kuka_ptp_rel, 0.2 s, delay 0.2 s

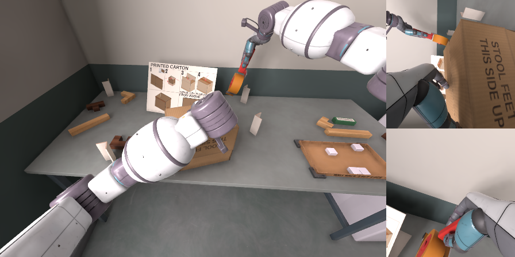R joints 120 40 -90 58 73 -60 46, 1014 -379 1110, 7 16 -98, 94 -35 1, 16, tips 22 40 153, 29 76 154, 6 76 154. L joints 75 12 -58 120 -7 -110 -2, 676 -39 1038, 47 60 -64, -79 61 -1, 68, tips 20 2 153, 21 -118 155, 9 -54 93. Torso joints 453. Base. Head -7 43. Camera 209 -9 1416, 73 -9 -68, -12 -99 0

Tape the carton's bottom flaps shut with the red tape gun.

R: PTP_REL {A1 2.92, A2 -1.42, A3 0.62, A4 -2.83, A5 1.34, A6 -2.87, A7 -2.31}
R: GRIP(0.7)
L: GRIP(52.6)
